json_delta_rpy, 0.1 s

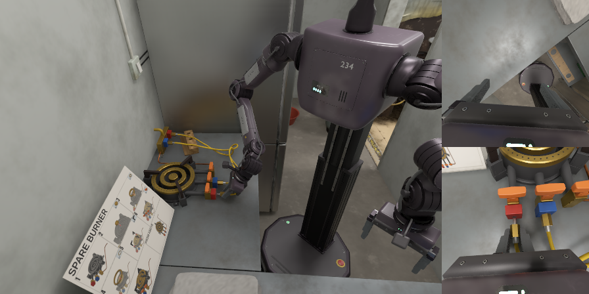R 382 -250 33, 39 -39 -83, -70 -71 0, 20. L 348 347 298, 0 0 -100, 0 -100 0, 110. Base. Camera 859 357 915, -48 -62 -62, -76 65 -5

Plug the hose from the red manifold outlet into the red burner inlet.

{"right": {"position": {"x": 3.0, "y": -3.1, "z": 0.8}, "grip": 0.00}}
